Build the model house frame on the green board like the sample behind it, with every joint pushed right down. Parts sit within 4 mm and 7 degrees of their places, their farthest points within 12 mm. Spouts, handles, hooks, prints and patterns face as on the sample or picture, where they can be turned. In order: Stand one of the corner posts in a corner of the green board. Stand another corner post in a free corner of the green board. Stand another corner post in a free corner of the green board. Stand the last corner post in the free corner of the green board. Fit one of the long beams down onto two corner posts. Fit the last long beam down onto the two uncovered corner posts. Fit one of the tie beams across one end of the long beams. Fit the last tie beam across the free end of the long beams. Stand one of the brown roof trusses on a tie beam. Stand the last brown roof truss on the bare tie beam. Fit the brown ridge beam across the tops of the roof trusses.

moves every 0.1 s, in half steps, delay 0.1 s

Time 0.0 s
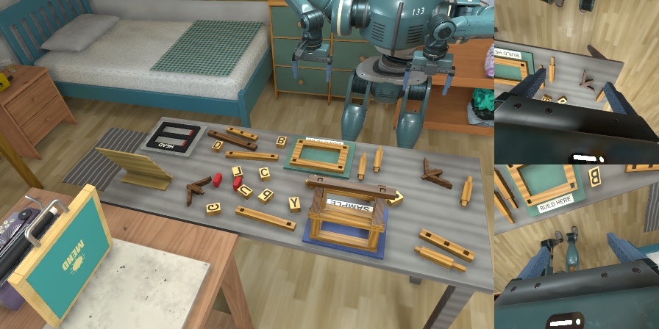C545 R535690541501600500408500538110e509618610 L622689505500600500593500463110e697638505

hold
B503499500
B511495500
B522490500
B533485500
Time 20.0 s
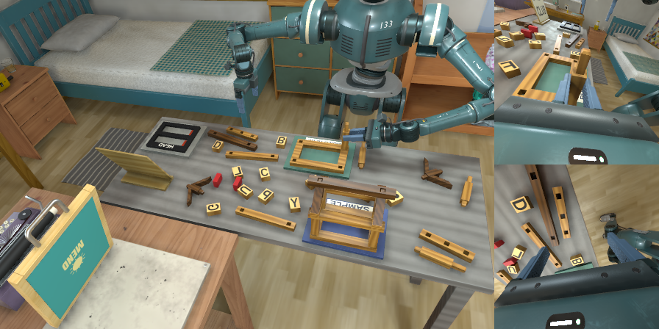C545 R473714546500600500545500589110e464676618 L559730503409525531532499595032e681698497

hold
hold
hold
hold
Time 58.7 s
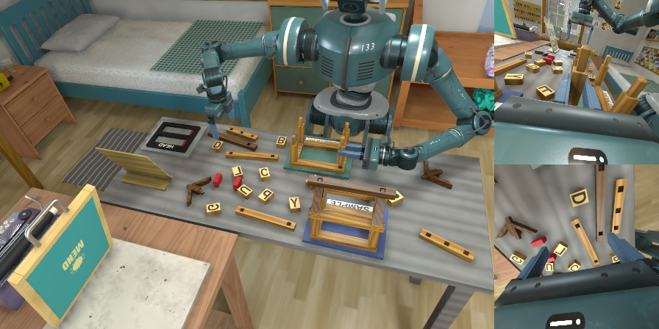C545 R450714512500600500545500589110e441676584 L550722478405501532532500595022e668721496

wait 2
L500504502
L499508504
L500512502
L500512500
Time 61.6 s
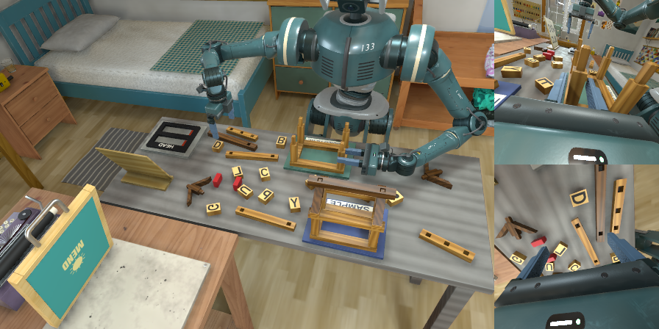C545 R450714512500600500545500589110e441676584 L550729479405501532532500595037e666723499

R523486497503494506500e497514477 L521486493
R539496493504490513500e496514465 L536476486
R552512489506486517500e495518457 L547468482
R558536487508484519500e499522447 L552460472
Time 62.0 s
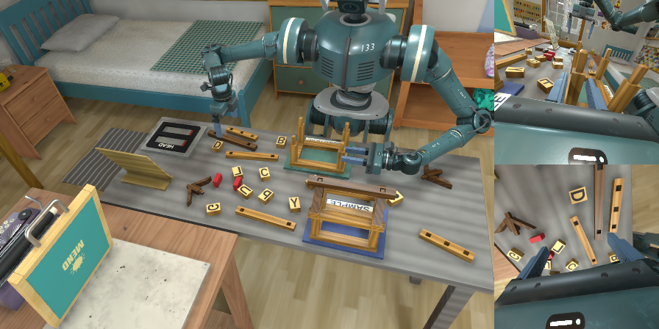C545 R456713510494600502540500592110e440680577 L556725477405501532532500595037e672718499

R560556488508484519460e501522446 L551460464
R558566487506484519460e503520446 L545474461
R556568489506484517460e503520446 L539492463
R545564492504486515460e504514452 L532502470
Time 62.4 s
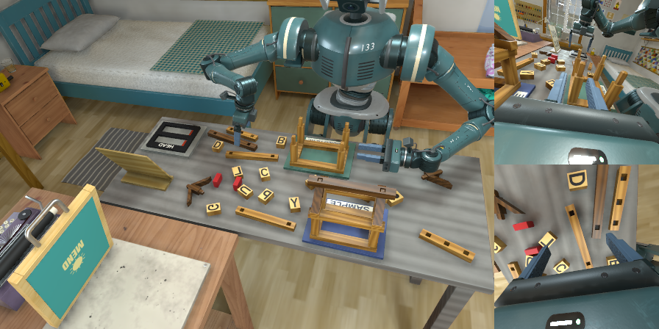C545 R469725508479598506528501596096e441685565 L566718469405501532532500595037e677712498

R533556492503490510460e505508460 L523506479
R519546496501494506460e503502476 L514504488
R506536499501496504465e501504490 L509502495
R500524500 L504500497
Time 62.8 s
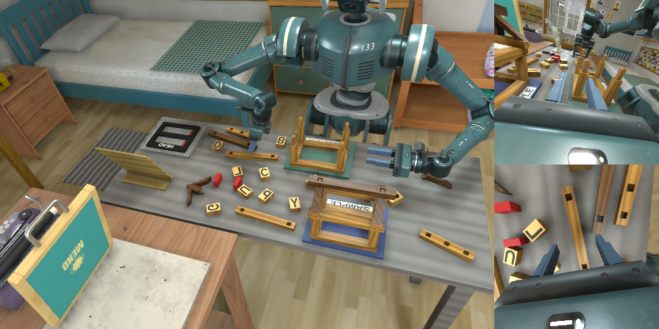C545 R475736506471596506522501598060e441686559 L571719465405501533533500595037e678711498

R500512502
R500506502
hold
hold
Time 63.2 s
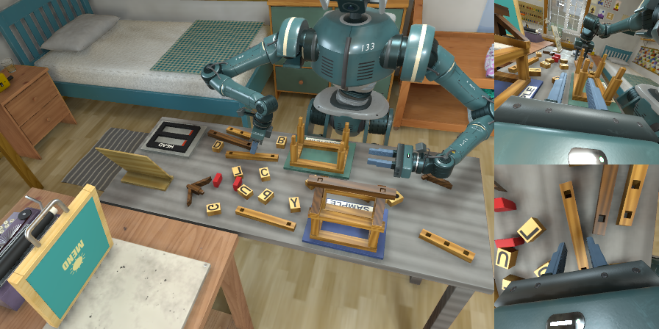C545 R475739507471595506521500598039e441687559 L571719464405501532532500595037e678711497

hold
hold
R496512501
R492526503
R489534505
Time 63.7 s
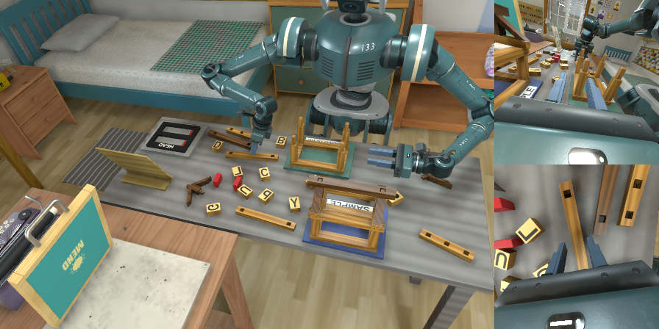C545 R474741507471595506521500598039e441687560 L571719464405501532532500595037e678711497

R488538502
R490534503
R492528503
R494518501
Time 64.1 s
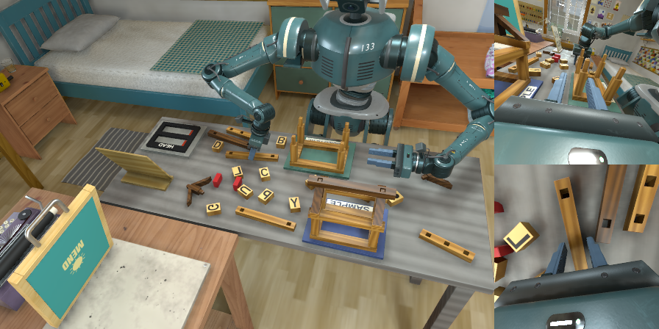C545 R472749507471595506521500598039e442688563 L571719464405501532532500595037e678711497

R498512500
hold
R500502500
hold
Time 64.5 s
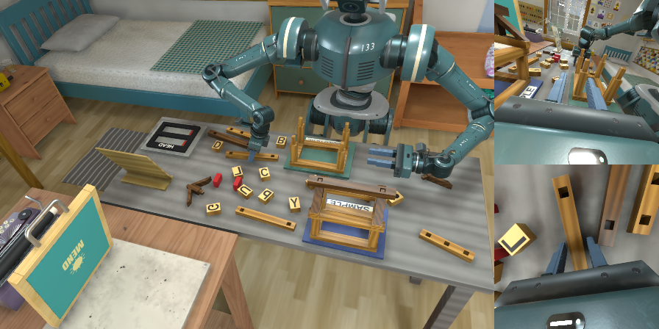C545 R472750508471595506521500598039e442689563 L571719464405501532532500595037e678711497

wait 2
R500500500500502500461
hold
R500500500500500500500
hold
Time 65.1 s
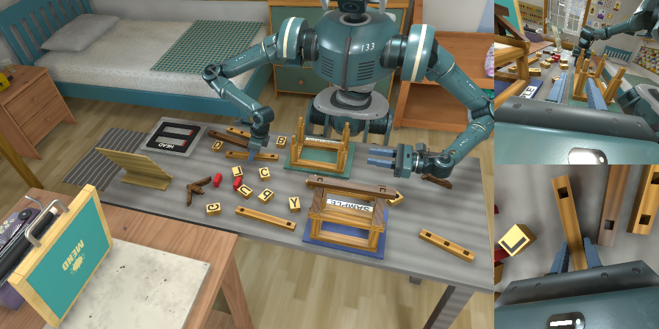C545 R472750508471595506522500598024e442689563 L571719464405501532532500595037e678711497

hold
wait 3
R500484500
R500466500
R502444498
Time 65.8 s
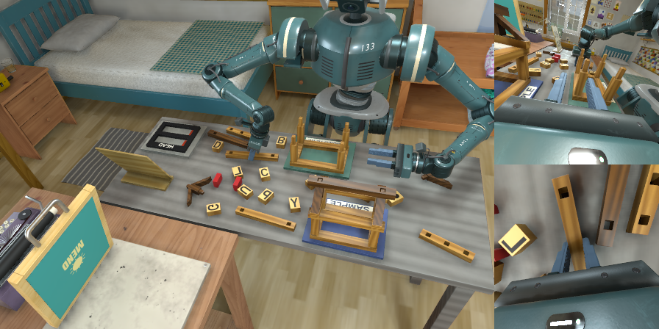C545 R472748508471595506522500598024e441687563 L571719464405501532532500595037e678711497

R502426500
R502410500500502500500
R506402501502504498500e492462483
R518400500502504498500e492448469
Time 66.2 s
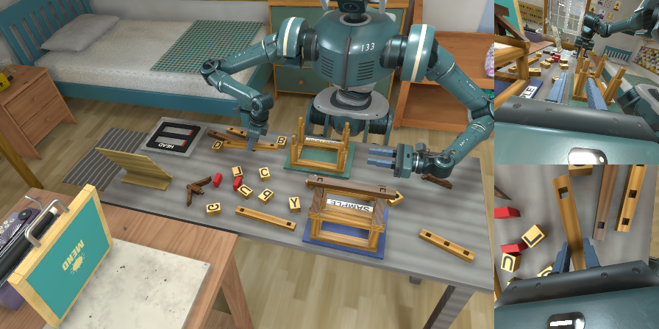C545 R472731508471596506522501597024e440681561 L571719464405501532532500595037e678711497

R534404498500504500500e493444457
R559420494e505448428
R578436490502504500500e514450407
R590454489502504500500e525444396
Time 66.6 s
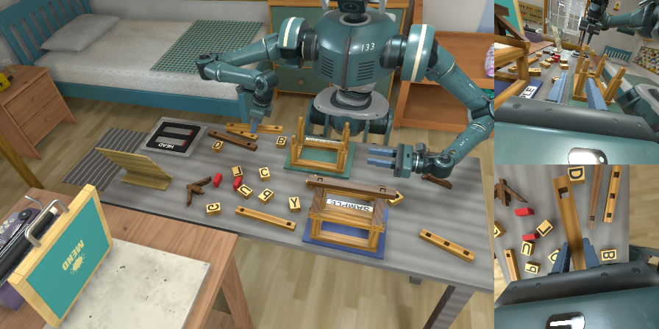C545 R482712507471595507525500597024e440669547 L571719465405501532532500595037e678711497

R598466492500504500500e537434398
R603476499500504500500e547424401
R604482505500504498500e560416409
R605486514500504498500e569412418
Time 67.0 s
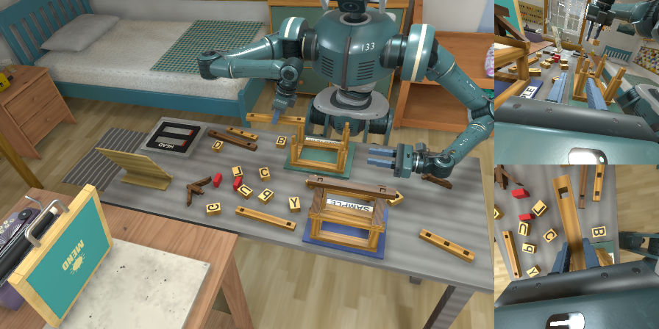C545 R503705506470595509527500596024e450653525 L571719465405501532532500595037e678712497

R604486519500504498500e582406428
R605492517500504498500e594422431
R606498510500506498500e596454432
R594512504e589486437
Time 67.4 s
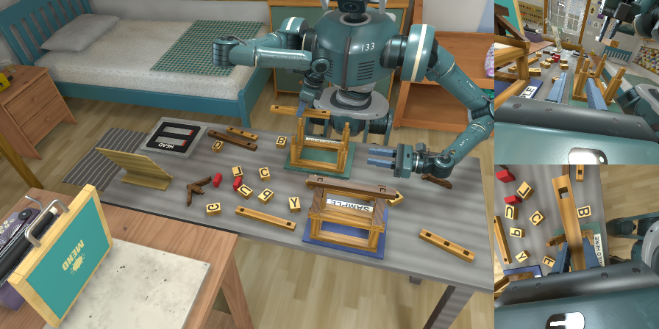C545 R525702510470595510531500595024e470637509 L571719465405501532532500595037e678711497

R576522502501502496500
R550528500501502496500
R528530500
R512522500
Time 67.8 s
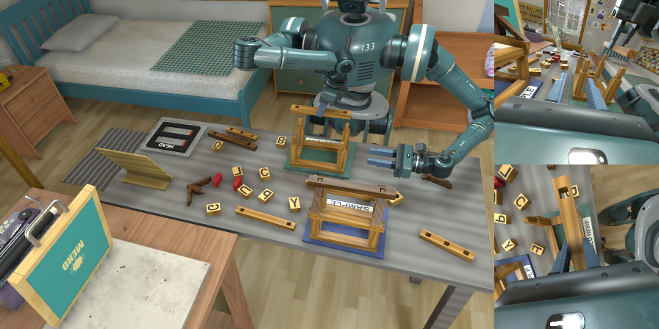C545 R539707511471595511533499594024e482639501 L571719464405501532532500595037e678711497

R506512499
R502506500
R500504500
hold
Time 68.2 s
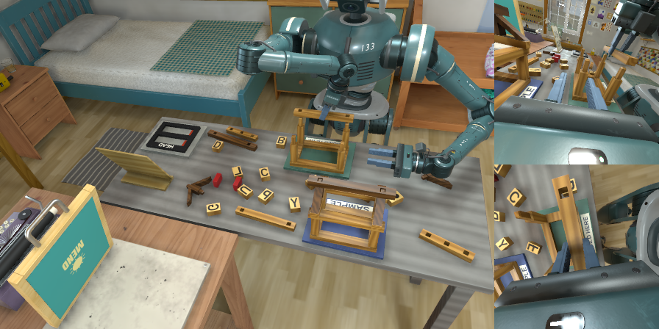C545 R540709511472595511533499594024e483640500 L571719464405501532532500595037e678711497

hold
hold
R502504498
R502510498
R502514498
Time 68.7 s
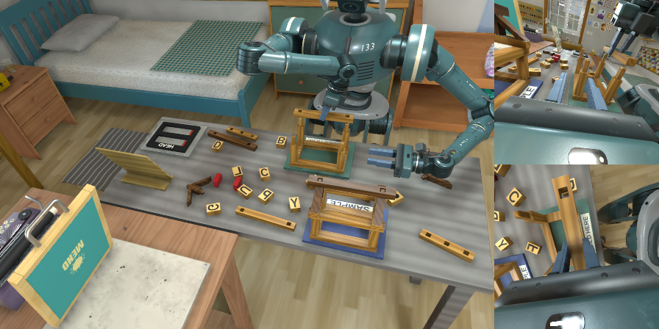C545 R540710511472595511533499594024e483640500 L571719464405501532532500595037e678711497

R500516500
R500516500
R500516500
hold
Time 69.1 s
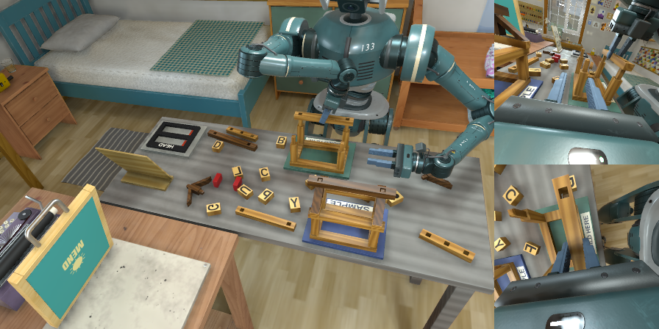C545 R540713511472595511533498595024e483642499 L571719465405501532532500595037e678711497

R500506498
hold
hold
R500512500
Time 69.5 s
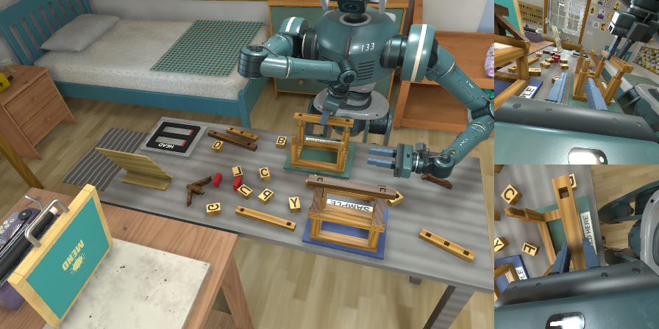C545 R540714511472595511532498595024e484642499 L571719465405501532532500595037e678711497

R498522500
R498530500 L500500500
R498532500
R498530500
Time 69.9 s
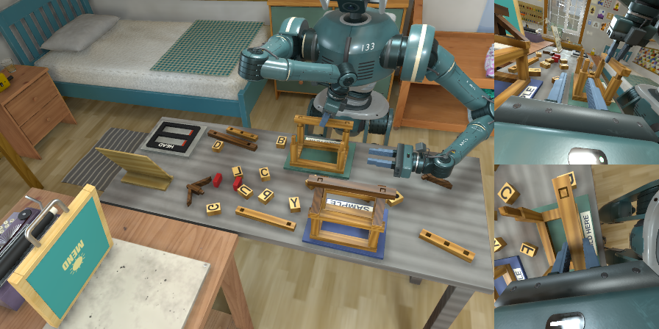C545 R540718511471595512533498594024e484645497 L571719465405501532532500595037e678711497

R498530500
R498532500
R496532501
R496534501
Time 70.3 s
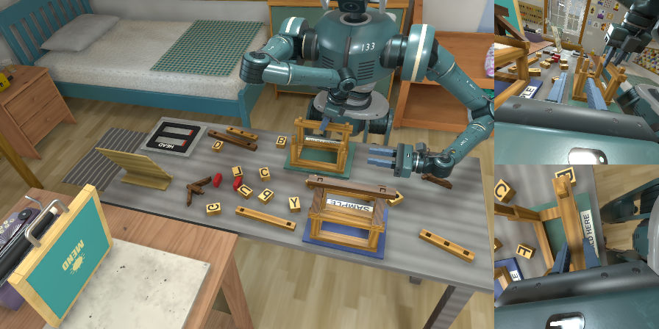C545 R540721511471595511533499594024e485647497 L571719465405501532532500595037e678711498

hold
R496534499500500498500
hold
hold
R498518500
